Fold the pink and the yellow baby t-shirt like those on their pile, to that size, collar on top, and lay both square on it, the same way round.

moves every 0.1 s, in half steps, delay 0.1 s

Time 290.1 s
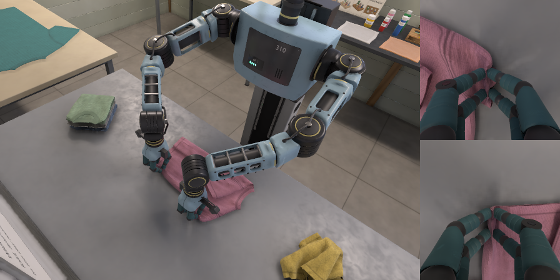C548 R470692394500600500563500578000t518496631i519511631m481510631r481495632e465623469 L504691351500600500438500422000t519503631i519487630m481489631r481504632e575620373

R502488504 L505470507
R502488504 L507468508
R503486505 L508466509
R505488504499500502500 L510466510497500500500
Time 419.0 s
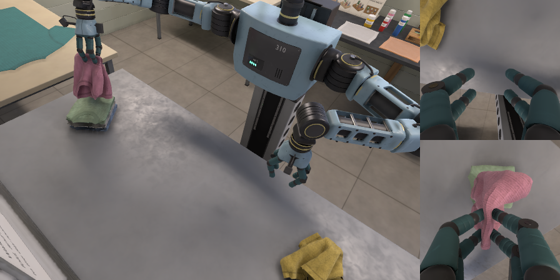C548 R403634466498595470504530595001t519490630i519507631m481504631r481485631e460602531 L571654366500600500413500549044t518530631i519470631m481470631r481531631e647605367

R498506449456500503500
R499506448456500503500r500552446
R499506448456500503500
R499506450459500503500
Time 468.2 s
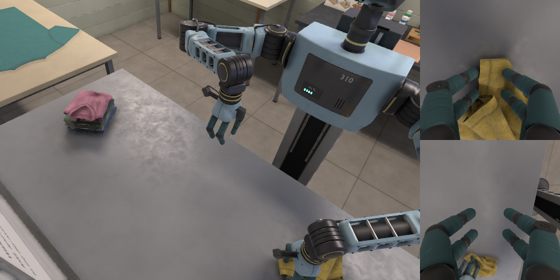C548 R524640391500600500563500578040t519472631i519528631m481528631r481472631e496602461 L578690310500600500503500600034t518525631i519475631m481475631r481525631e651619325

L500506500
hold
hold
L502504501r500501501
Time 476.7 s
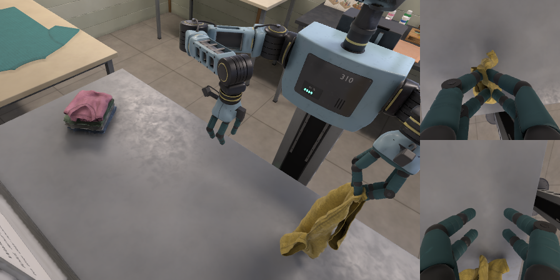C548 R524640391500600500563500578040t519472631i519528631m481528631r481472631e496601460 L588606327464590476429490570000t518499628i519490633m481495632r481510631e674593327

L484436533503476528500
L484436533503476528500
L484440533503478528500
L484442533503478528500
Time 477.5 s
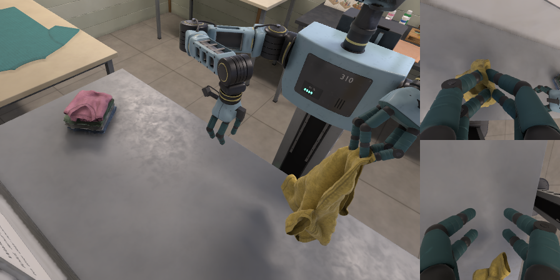C548 R524640391500600500563500578040t519472631i519528631m481528631r481472631e496601460 L582587336446578468421467551000t519499628i519490633m481495632r481510631e670586327

L487462523502486520500
L488468521502488517500
L490474518501490514500e496482505
L493482515501494511500e499486504
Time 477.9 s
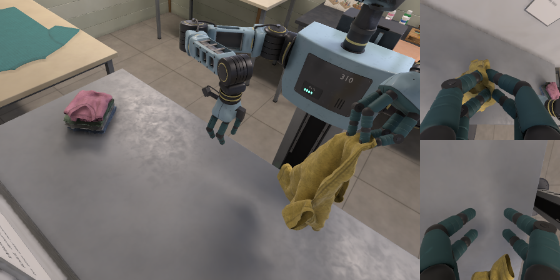C548 R524640391500600500563500578040t519472631i519528631m481528631r481472631e496601460 L580581339442573465421458545000t519499628i519490633m481495632r481510631e668584328

L497486510501496508500
hold
hold
hold
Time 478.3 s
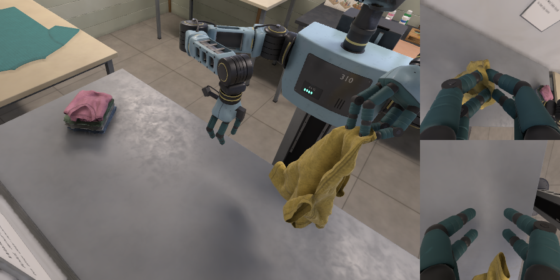C548 R524640391500600500563500578040t519472631i519528631m481528631r481472631e496602460 L579579340439571463422455543000t519499628i519490633m481495632r481510631e668582328

hold
hold
hold
hold
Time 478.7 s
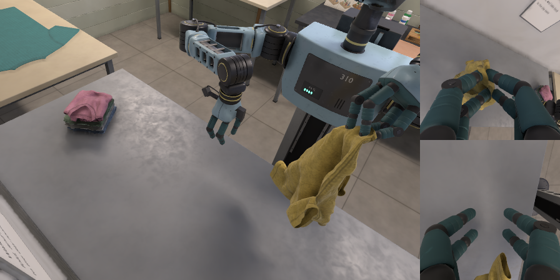C548 R524640391500600500563500578040t519472631i519528631m481528631r481472631e496602460 L579579340439571463422455543000t519499628i519490633m481495632r481510631e668582328

hold
hold
hold
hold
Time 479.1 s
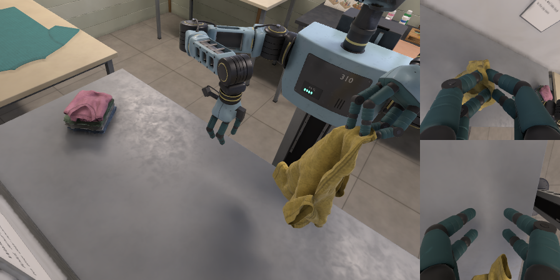C548 R524640391500600500563500578040t519472631i519528631m481528631r481472631e496602460 L579579340439571463422455543000t519499628i519490633m481495632r481510631e668582328

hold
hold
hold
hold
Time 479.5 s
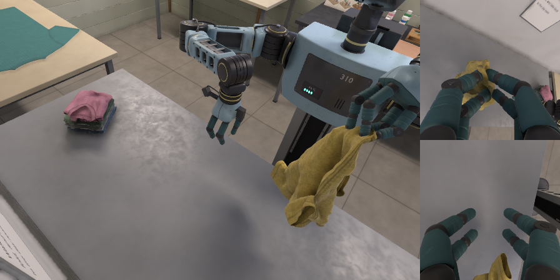C548 R524640391500600500563500578040t519472631i519528631m481528631r481472631e496602460 L579579340439571463422455543000t519499628i519490633m481495632r481510631e668582328

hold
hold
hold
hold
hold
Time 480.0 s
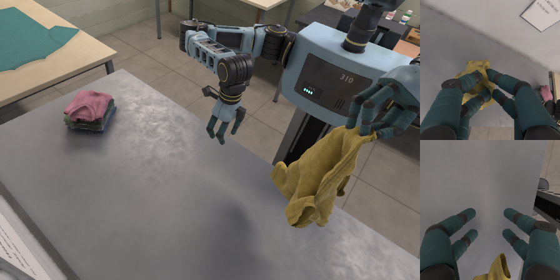C548 R524640391500600500563500578040t519472631i519528631m481528631r481472631e496602460 L579579340439571463422455543000t519499628i519490633m481495632r481510631e668582328

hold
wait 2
Rt500495500i500505500m500505500r500495500 L500502503502498501500
R503500500t500492500i500508500m500508500r500492500 L500502500503496500500
R503500500498502499500 L498502499506492499500
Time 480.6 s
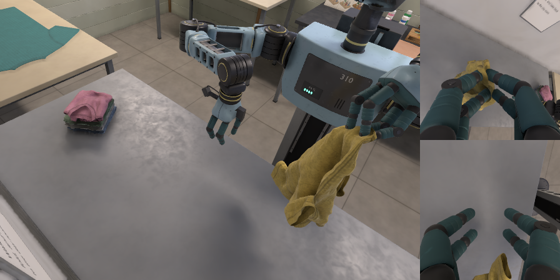C548 R524640391500600500563500578044t519469631i519530631m481530631r481470631e496602460 L579579340439571463422454542000t519499628i519490633m481495632r481510631e668582328

R503500500497502497500m500505500 L498504499507490501500
R503500497494504495500 L497504497510486500500
R503500497494504495500 L495506496513482500500
R503498497491506495500 L495506493516478500500
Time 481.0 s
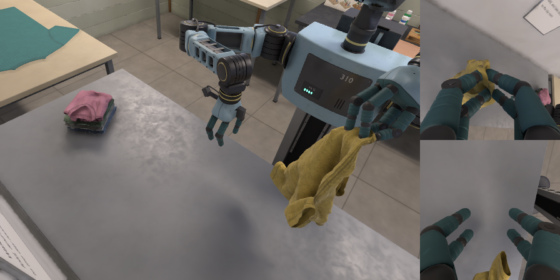C548 R524640390501600498564501577055t519464631i519535631m481535631r481465631e496602461 L579579339441572463419453536000t519499628i519490633m481495632r481510631e667581328

R503498497489506494500 L493506492518474500500
R504498495488508493500 L493508489520470501500
R504498495488508493500 L492508488522468502500
R505498494488508493500 L492510488524466502500
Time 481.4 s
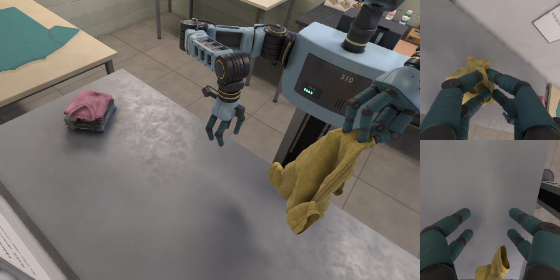C548 R524640390505600493567502575055t519464631i519535631m481536631r481465631e495602463 L577580338446576463416450520000t519499628i519490633m481495632r481510631e664580328

R505496494486508491500 L490508487524464502500
R506496492488508490500 L490510487527462501500
R505496494486508489500 L489510486527460501500
R506498492486510489500 L489510486527458501500
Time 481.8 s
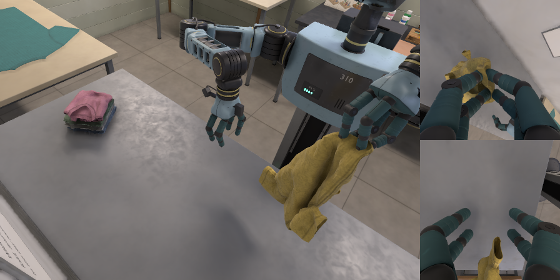C548 R525639388509599486570504571055t519464631i519535631m481536631r481465631e495603466 L576581336453580463415448497000t519499628i519490633m481495632r481509631e660579328

R506498492485510490500 L489510486527456501500e481484505
R506496492483510489500 L489510486529456503500e487476510
R506496492483510489500 L489510486529456503500
R506496492483510489500 L490510484529456503500
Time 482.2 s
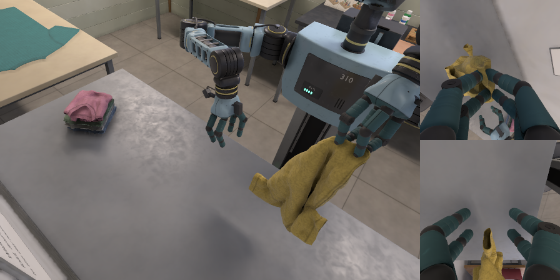C548 R526638387513597478574505568055t519464631i519535631m481536631r481465631e495604469 L574583333460585466419450471000t519499628i519490633m481495632r481509631e657577329

R506496492485510490500 L490510484529456503500
R506496492485510490500 L490512484526458503500
R506496492485510490500 L490512487526458503500e485488506
R506498492485508490500 L492512488523460503500e491482508
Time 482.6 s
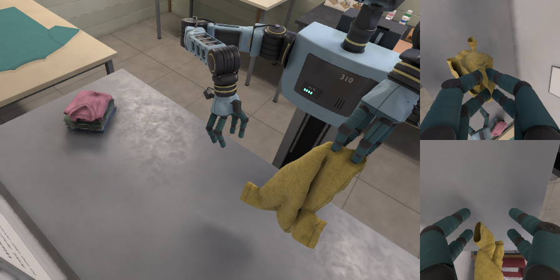C548 R527637385517594470577506563055t519464631i519535631m481536631r481465631e496605472 L572585330466589470429455446000t519499628i519490633m481495632r481509631e654575329

R506498492485508490500 L492510488523460503500e492482509
R506498492486508491500 L492508488520462504500
R508496493486508491500 L492510488517462504500
R508498493488508493500 L492510491516464503500
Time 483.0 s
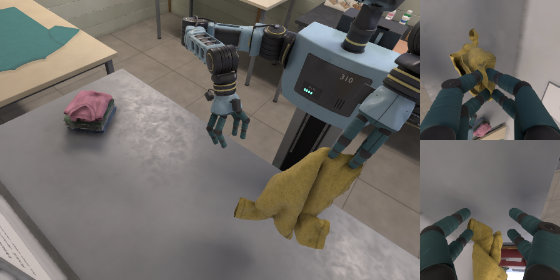C548 R527637383520590462580507559055t519464631i519535631m481536631r481465631e496605476 L571586329470592475443461428000t519499628i519490633m481495632r481509630e653573330

R508498493488508493500 L493510492515464504500
R509498492488508493500 L493508492515464504500
R509496492486508491500 L495508491515462504500
R509496492488508490500 L495510491515462504500
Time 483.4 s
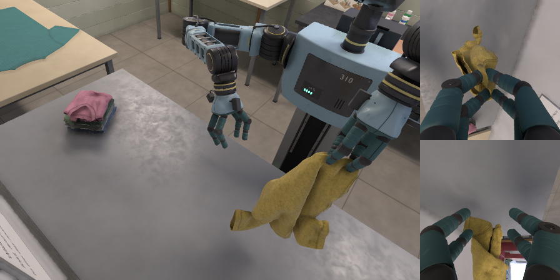C548 R529636382522587455583507555055t519464631i519535631m481536631r481465631e496606478 L570587327473593476458467416000t519499628i519490633m481495632r481509630e651573331

R509496492488508490500 L492510491515460504500
R509496492488508490500 L492510491513460503500
R512496492486508491500 L492510491513458503500
R512496492486508491500 L493512492513458503500
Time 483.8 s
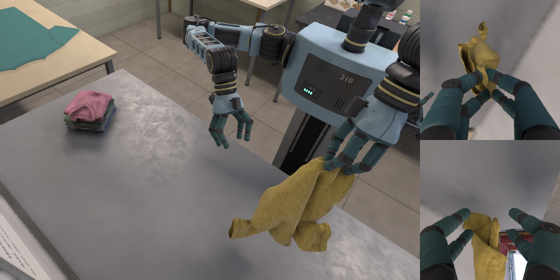C548 R530635380524582449586506551055t519464631i519535631m481536631r481465631e497607480 L568589325476595478477473407000t519499628i519490633m481496631r481509630e649573331

R513496490486508491500 L493512492515456504500
R512496489486508491500 L493512492515456504500m500547442
R512496489486508491500 L493512489515456504500
R510496490486508491500 L495510491513456503500
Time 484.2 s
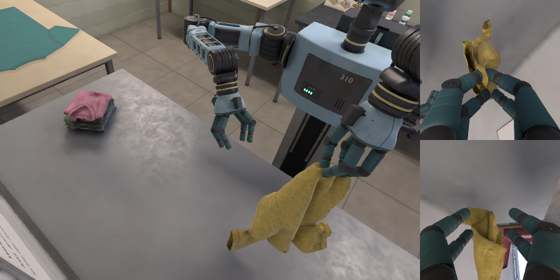C548 R531635379526578442588506547055t519464631i519535631m481536631r481465631e497607482 L567590324479596480499480402000t519499628i519490633m481496631r481509630e647573331

R512496492485508490500 L493510492513456503500
R512496492485508490500 L493510492513458503500
R513496490486508491500 L493510492512458504500
R513496490486508491500 L493510492510460503500
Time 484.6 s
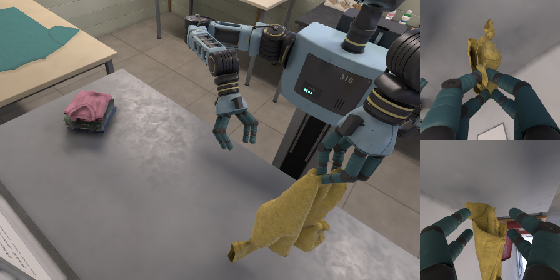C548 R533634377527572436590504543055t519464631i519535631m481536631r481465631e498608484 L566592322482597483522487403000t519499628i519490633m481496631r481509630e644573332

R513498490489508491500 L495510493510460503500
R512498492489508491500 L495510493510462503500
R511498493489508491500 L495508493510464503500
R511496493489506494500 L495508493509466502500
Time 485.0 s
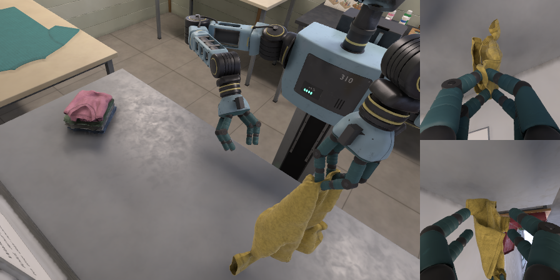C548 R535633375527567431592503538055t519464631i519535631m481536631r481465631e498608486 L565593321484598485541493409000t519498628i519490633m481496631r481509630e642573332

R509498492489506494500 L497508495509468502500
R511498493491506495500 L497508495509470502500
R508498493491506495500 L497508495507472503500
R509498495492504494500 L498506496506474502500
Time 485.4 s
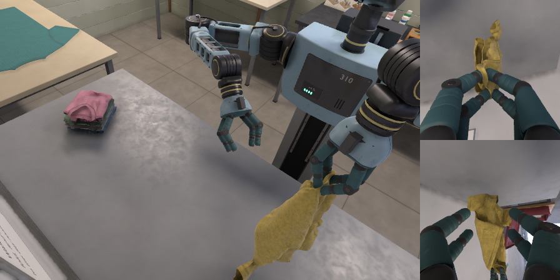C548 R536632374527562426594502535055t519464631i519535631m481536631r481465631e498609486 L564594320486598487556497417000t519498628i519490633m481496631r481509630e641573332

R507498495494504495500 L498506496506478502500
R507500498494504495500 L500504497504482501500
R505500497 L498504499504486501500
R504500498496502499500 L500504500503488500500
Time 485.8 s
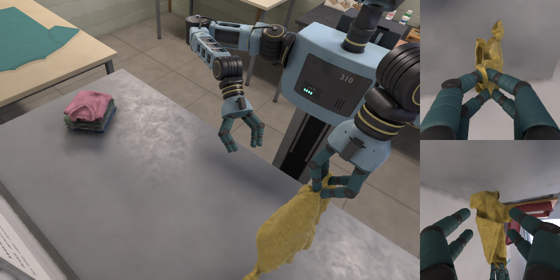C548 R537632373527559424594500533055t519464631i519535631m481536631r481465631e499609487 L563595319486598488565500424000t519498628i519490633m481496631r481509630e640574332

hold
hold
hold
hold
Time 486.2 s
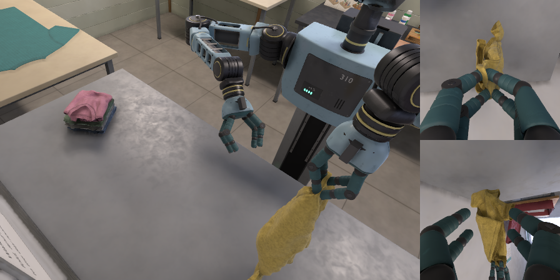C548 R537632372526558423595500532055t519464631i519535631m481536631r481465631e499609487 L563595319487599489568501427000t519498628i519490633m481496631r481509630e639574333

hold
hold
hold
hold
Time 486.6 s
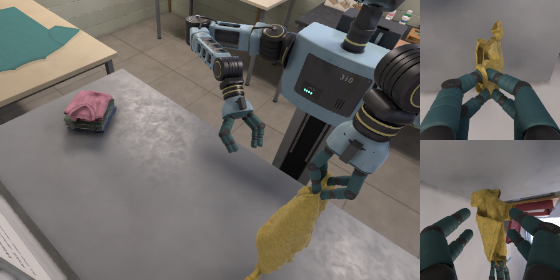C548 R537632372526558423595500532055t519464631i519535631m481536631r481465631e499609487 L563595319487599489568501427000t519498628i519490633m481496631r481509630e639574333

hold
hold
hold
hold
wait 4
